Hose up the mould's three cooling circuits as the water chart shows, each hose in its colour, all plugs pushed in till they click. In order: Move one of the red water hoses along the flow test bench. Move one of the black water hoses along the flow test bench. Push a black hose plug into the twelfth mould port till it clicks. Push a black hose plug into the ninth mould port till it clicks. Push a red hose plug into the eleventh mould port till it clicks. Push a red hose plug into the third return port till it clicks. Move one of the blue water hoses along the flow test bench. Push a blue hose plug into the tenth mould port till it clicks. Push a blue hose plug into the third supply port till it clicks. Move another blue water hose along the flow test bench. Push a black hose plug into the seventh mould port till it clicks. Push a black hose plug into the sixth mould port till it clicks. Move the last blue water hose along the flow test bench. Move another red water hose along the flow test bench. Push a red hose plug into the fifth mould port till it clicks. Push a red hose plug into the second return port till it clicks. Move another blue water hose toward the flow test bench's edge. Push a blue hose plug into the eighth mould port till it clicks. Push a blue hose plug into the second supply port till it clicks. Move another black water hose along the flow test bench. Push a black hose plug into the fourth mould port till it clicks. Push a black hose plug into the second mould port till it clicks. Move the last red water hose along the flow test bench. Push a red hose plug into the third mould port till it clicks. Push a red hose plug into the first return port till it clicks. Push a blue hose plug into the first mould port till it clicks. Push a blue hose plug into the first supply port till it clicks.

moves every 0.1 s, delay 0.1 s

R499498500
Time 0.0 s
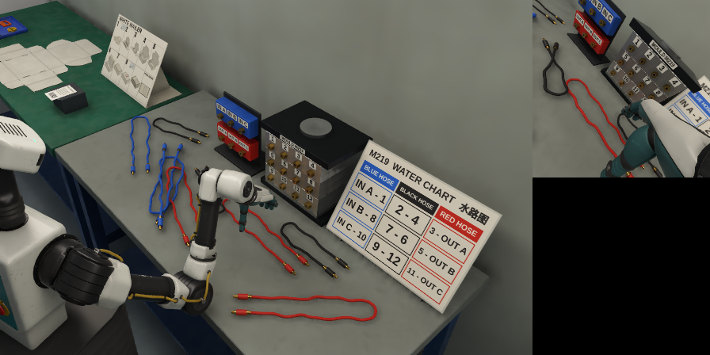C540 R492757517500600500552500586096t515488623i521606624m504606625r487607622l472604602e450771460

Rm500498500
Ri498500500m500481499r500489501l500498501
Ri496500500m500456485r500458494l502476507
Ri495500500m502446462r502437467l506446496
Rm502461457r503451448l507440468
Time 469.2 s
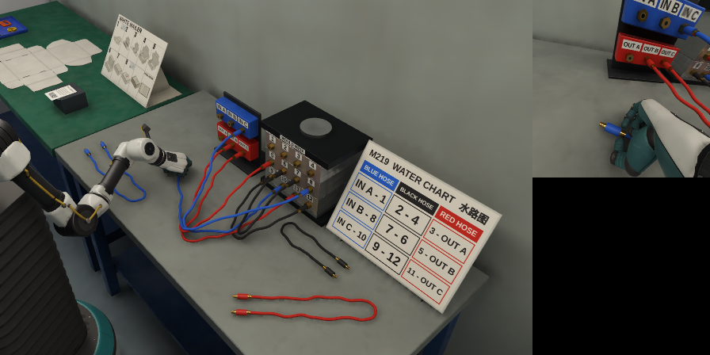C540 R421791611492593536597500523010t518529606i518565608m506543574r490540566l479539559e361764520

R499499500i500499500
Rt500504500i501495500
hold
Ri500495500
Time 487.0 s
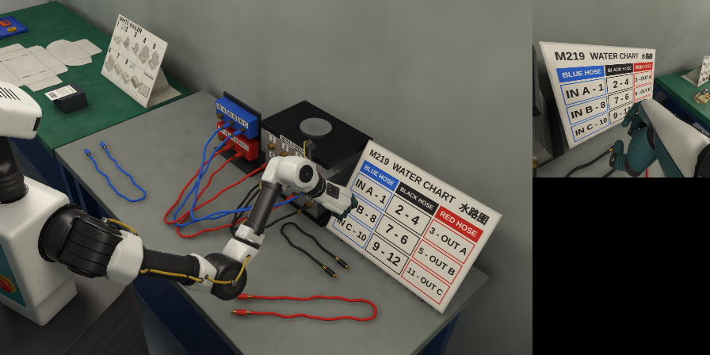C540 R548739507506594533598500481014t517526606i517568607m506543575r490540567l479539559e473740449

hold
hold
hold
hold
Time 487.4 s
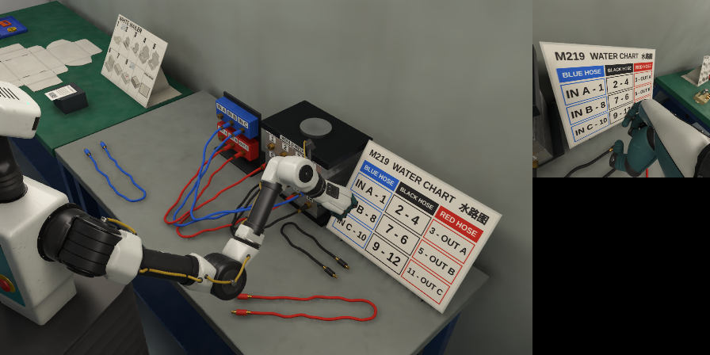C540 R549739506506594533598500481014t517526606i517568607m506543575r490540567l479539559e473740448

hold
R493508501499495500500
R489519501498490500500
R487526501497486500500
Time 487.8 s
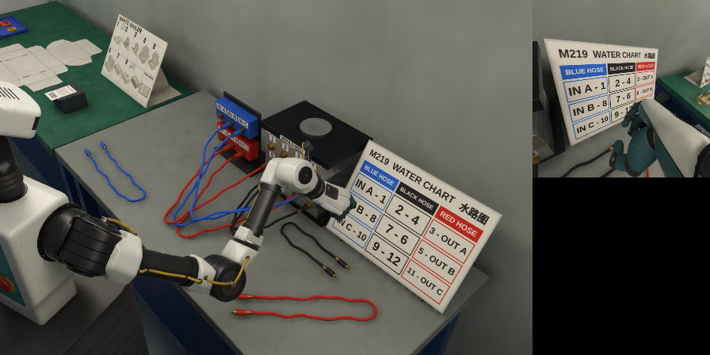C540 R547744507504595532599500488014t517526606i517568607m506543575r490540567l479539559e472742445

R487524502497484500500
R487523503497482500500
R488521502497481500500
R489519502497481499500
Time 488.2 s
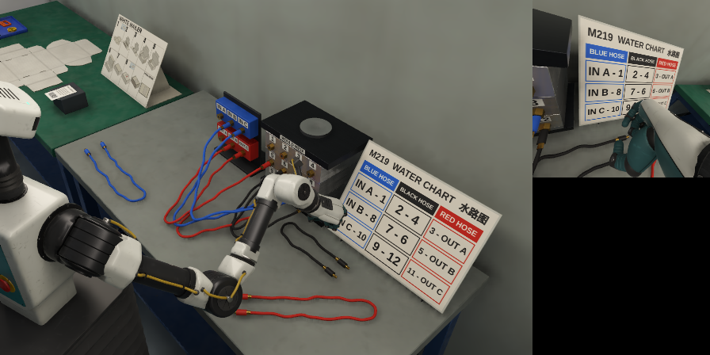C540 R542754507496596527599500513014t517526606i517568607m506543575r490540567l479539559e470746438

R490518502497481499500
R490517502497481499500
R491517502497481499500
R491517502497481499500
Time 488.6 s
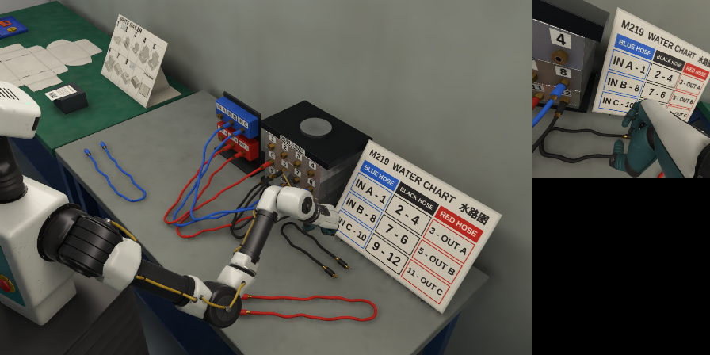C540 R538763508491597521592500540014t517526606i517568607m506543575r490540567l479539559e470747432

R492517502497482498500
R493517501498484498500
R494517501498487499500
R496514500499490499500
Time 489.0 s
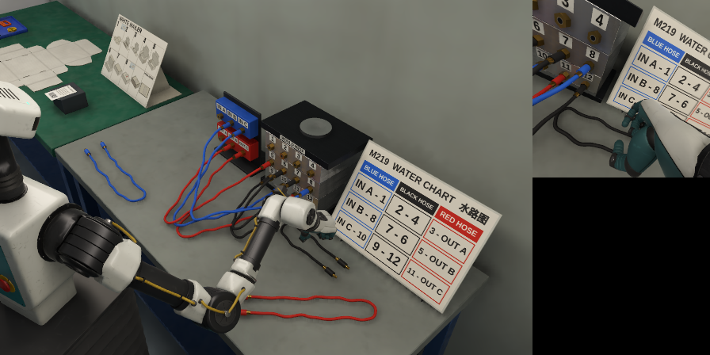C540 R535771509489598515580500561014t517526606i517568607m506543575r490540567l479539559e470748430

R497512500499494499500
R498508500500497499500
R498504500
R498500500500499500500
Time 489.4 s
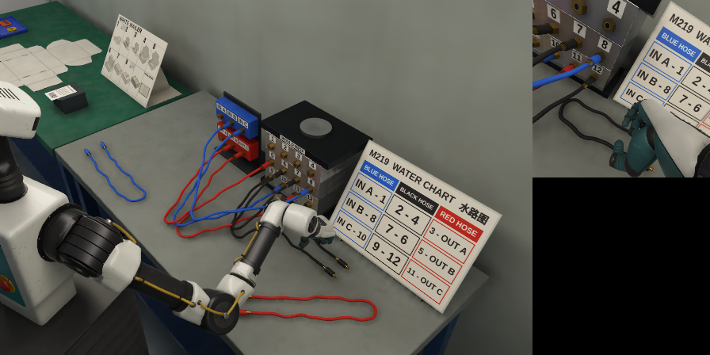C540 R535775509489598513576500565014t517526606i517568607m506543575r490540567l479539559e469749429

hold
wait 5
R499498501
hold
hold
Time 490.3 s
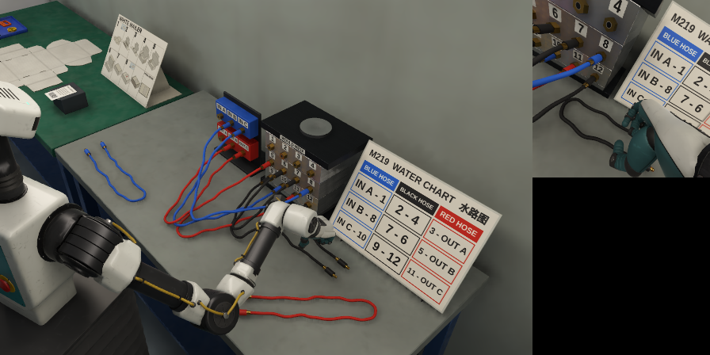C540 R535775509488598513575500566014t517526606i517568607m506543575r490540567l479539559e469749430

hold
R495512501t500501500i500499500
R492525502t500506498i501495498m500500498r500500498l500500499
R492531502t500502499i500498499m500500499r500500499l500500501
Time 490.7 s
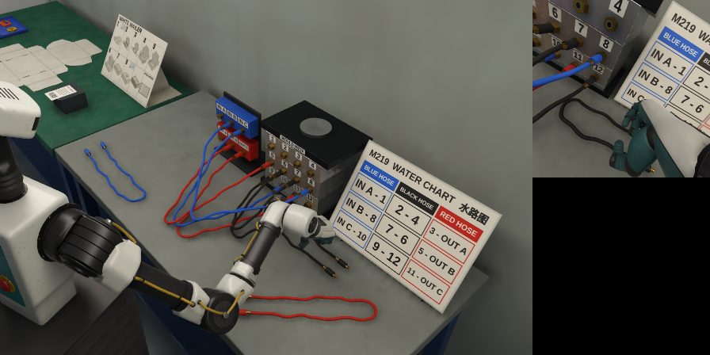C540 R534779510488598513575500566013t517527606i517567607m506543575r490540567l479539559e467751430

R495527502t501506498i501494498m500500498r500501498l500501499
R497521501t500499501i500499501m500500501r500500501l500500501
R498514500t500503499i500496499m500500499r500500499l500500499
R499506499t500498502i500502502m500500502r500500501l500500501
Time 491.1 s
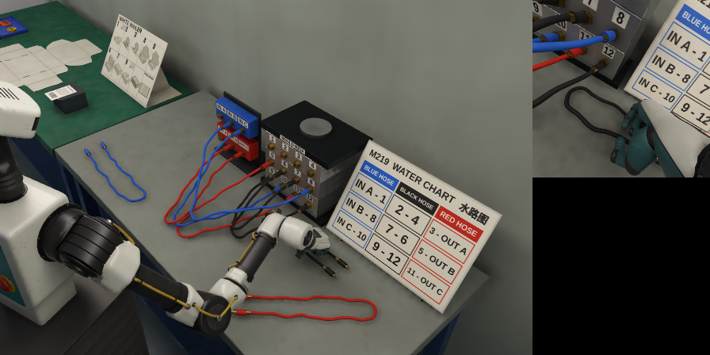C540 R532790510488598513575500566007t518531605i518563607m506543573r490540565l478539559e463754431

hold
Rt500497502
Ri499502501l501500500
Rt500504501i500496501
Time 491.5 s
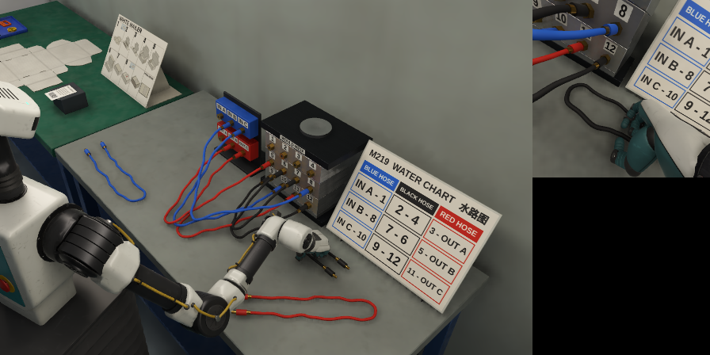C540 R532791510489598513575500566008t518530606i518564608m506543574r490540566l478539560e463754431

R499499500i500495500
Rt500504500
Ri501494500
hold
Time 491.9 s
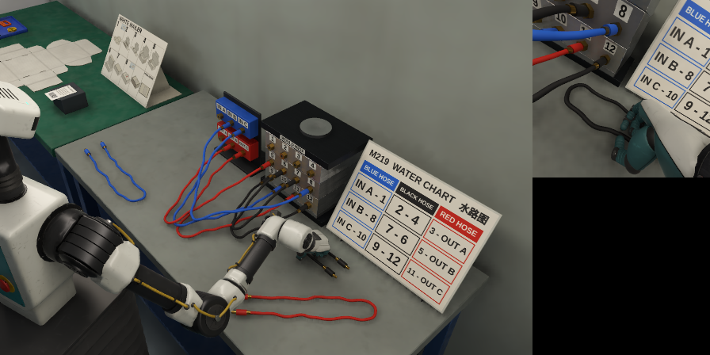C540 R532791510489598513575500566002t518535606i518559608m506543574r490540566l479539559e463754431

Rt500502500i501495500
Ri500495500
Rt499503500i500495500
Rt499504500i500494499
Rt500503498i501495497m500500499
Rt501511493i503489492m500500497r500500497l500500498
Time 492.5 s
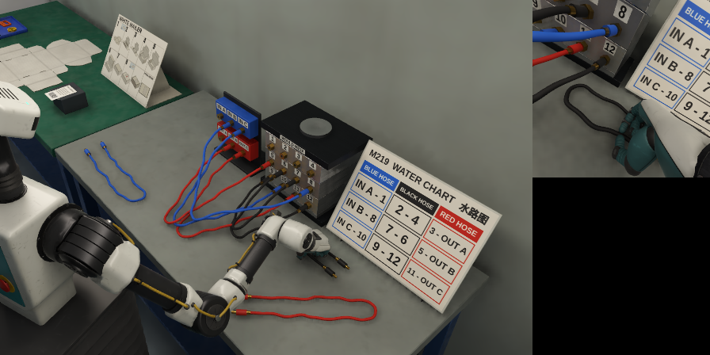C540 R533790510489598513575500566000t518535607i519554609m506543574r490540566l479539559e463754432

Rt502518489i504483488m500500497
Rt502519488i504482487m500500497r500500497l501500497
Rm500500497r500500497
Rm500500497r500500497l501500498
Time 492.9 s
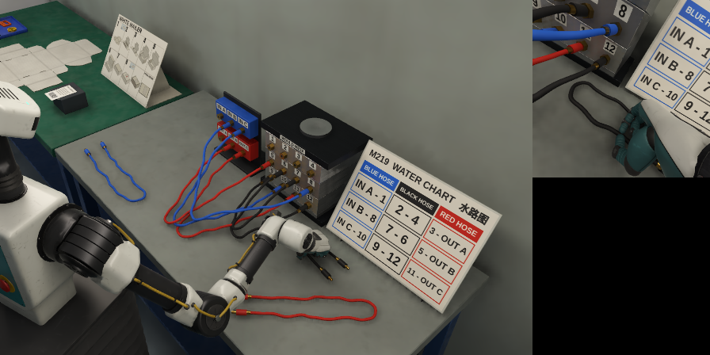C540 R532791510489598513575500566000t518536606i519553608m506543571r490540563l479539557e463754431

Rm500500497r500500497l500500498
Rm500500497r500500497l500500498
Rm500500497l500500498
R500498499m500500497r500501497l500501498
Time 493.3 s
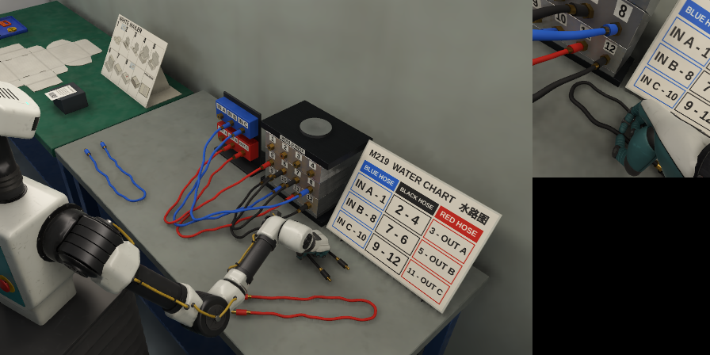C540 R532791510488598513575500566000t518536606i519553608m506543567r490540559l479539554e463754431

R504493495l500501498
R509489489500499500500m500501498
R511489482501493500500t501515492i503486491r499501499l500501499
R510492477501487501500t500510495i502490494m500501498r499501499l500501499
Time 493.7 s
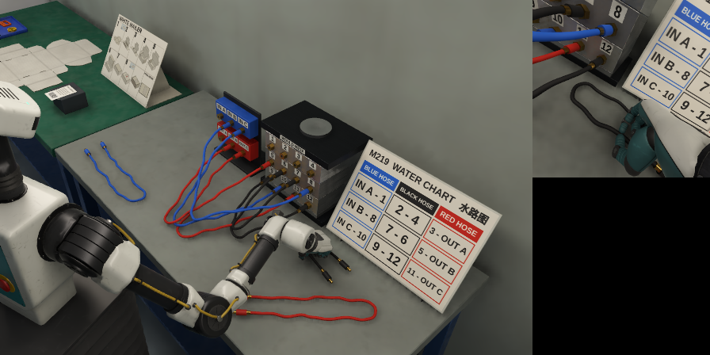C540 R535789507488598513574500567000t518536606i519553608m506544564r490541557l479540552e467751427

R507495478501484502500m500501499
R503496481502483502500r500502499l500501499
R499496485502482501500t500510495i502490494
R496496488501482501500
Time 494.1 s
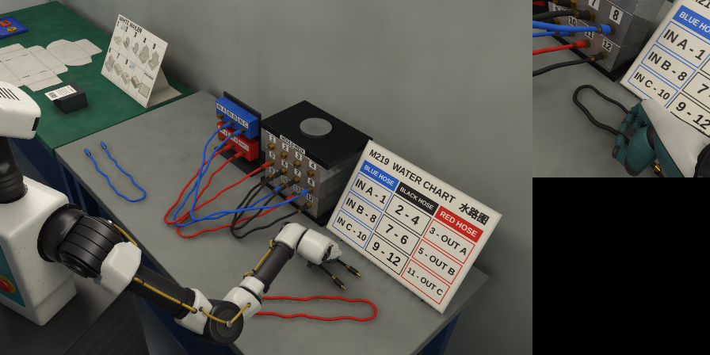C540 R538787499483598512556500583000t518536607i519553608m506545562r490543556l478542551e474744418

R494497490500483501500
R493497491501483501500
R492497492501482501500
R492498492500482501500
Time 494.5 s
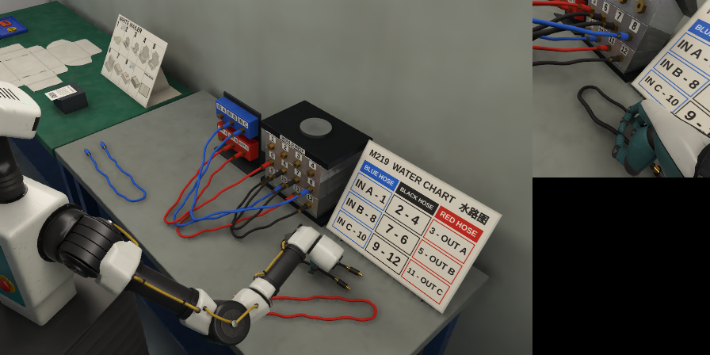C540 R535787494479598508534500594000t519536607i520553609m506545562r490543555l478542550e477740417

R491498492500482501500
R490498493500483501500
R490499494500483501500
R489499494500482502500
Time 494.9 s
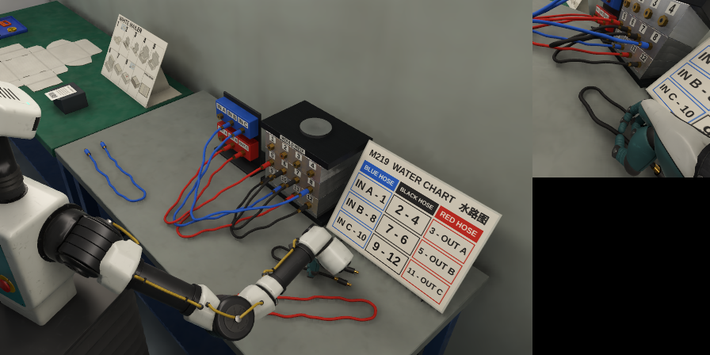C540 R532787491477597502509500600000t519536607i520553609m506545562r490543555l478542550e479738420

R488499495500482502500
R488499496499483501500
R487500497499483501500
R487500497499483502500
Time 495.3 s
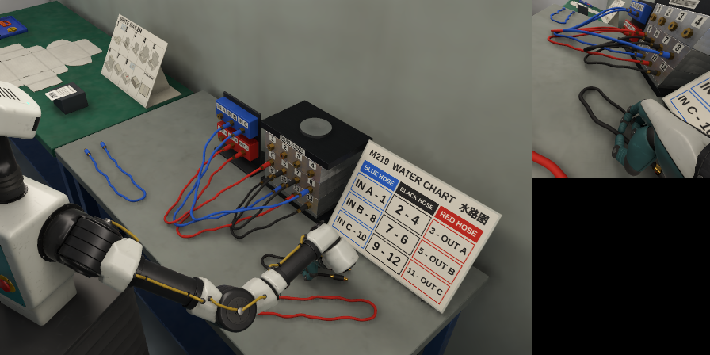C540 R528788489475597496483500598000t519536607i520553609m506545562r490543555l478542550e479737426

R488501498499485502500
R488501499499488502500t500511494
R490503499499492503500t500510495
R494503499499496503500
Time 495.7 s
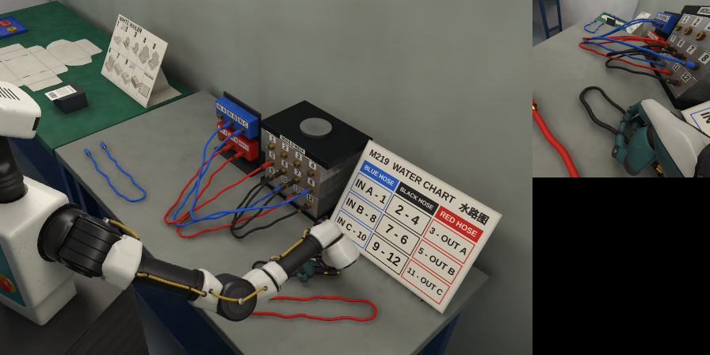C540 R523789488473596490463500593000t519536607i520553609m506545562r490543555l478542550e479737433

R496502499499498502500
hold
hold
hold
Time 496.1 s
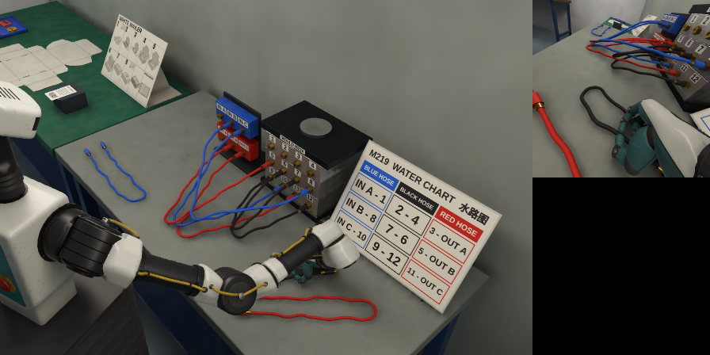C540 R522790488471595488461500592000t519536607i520553609m506545562r490543555l478542550e479736435

hold
hold
R498498499
hold
R498498499
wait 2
Rt499507496i500493495m500500501r500500501l500499501
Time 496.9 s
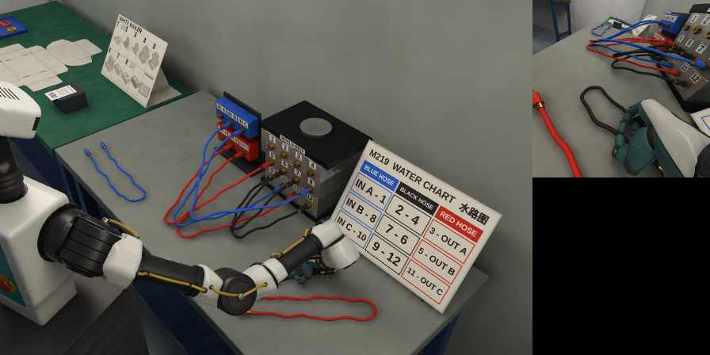C540 R522790488471595488461500592000t519536607i520553609m506545562r490543555l478542550e479736435

Rt499498498i499504498m500499505r500498504
Rt498489500i497517499m500499506r500498507l501497505
Rt498486500i497520500m500498508r500498508l501498508
Rt499487501m500499507
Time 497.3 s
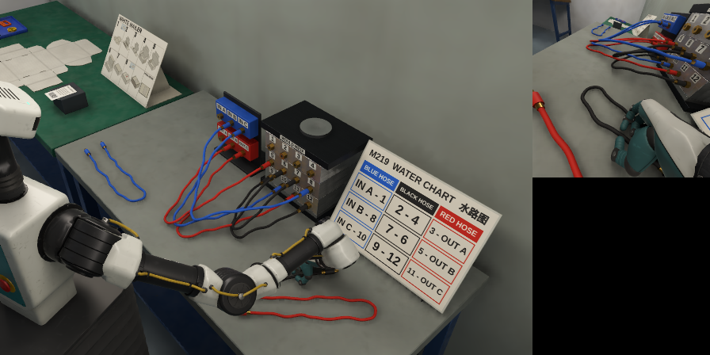C540 R522790488471595488461500592014t517527606i517568608m506543569r490541562l478539556e479736435

Rt499492501m500500505r500499503
R498499500t500497500r500500502
Ri500501499r500500501
hold
hold
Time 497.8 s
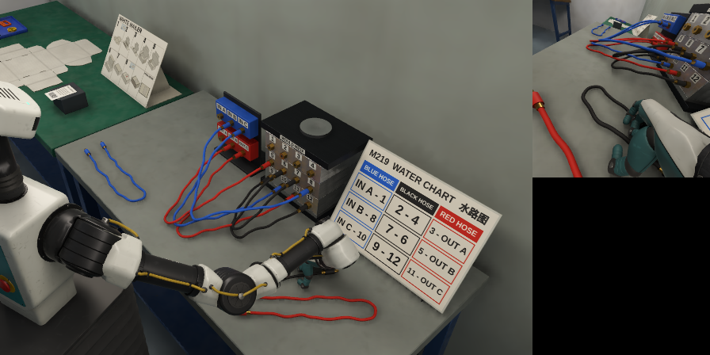C540 R522791488471595488461500592025t517520606i516575607m506543574r490540566l478539559e479736435

R498499499t499499500
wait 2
R498500499i500500501
R498499499
R498497499
R498493499
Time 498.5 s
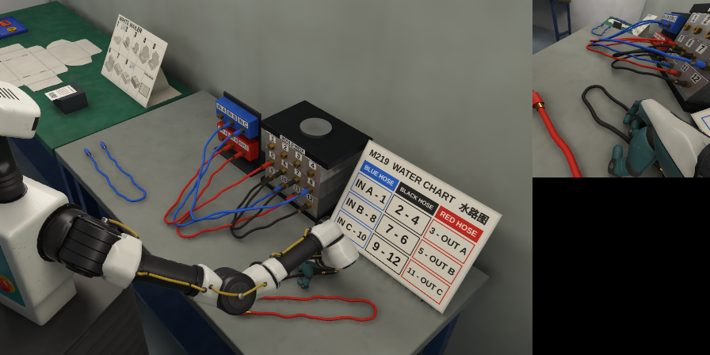C540 R522790488471595488461500592025t516519606i516575608m506543574r490540566l478539559e479737435

R498489499
R499483500
R499478500
R498474500
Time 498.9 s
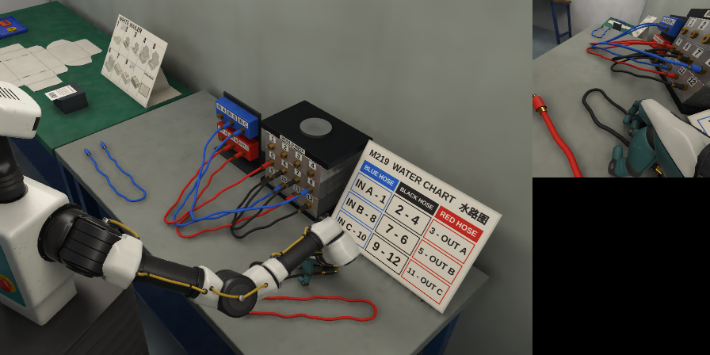C540 R522785488472595488461500592025t516519606i516575608m506543574r490540566l478539559e480736432

R498472499t500501500
R498477499
R498488499
R498496499
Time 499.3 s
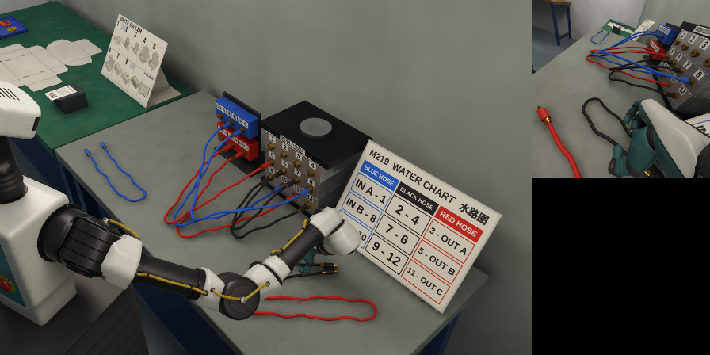C540 R522777488472595488461500592025t516519606i516575608m506543574r490540566l478539559e481734430

hold
hold
R500489499501503499500t501511500i501488500
R501481499501507497500
R501481498501511495500i501487500
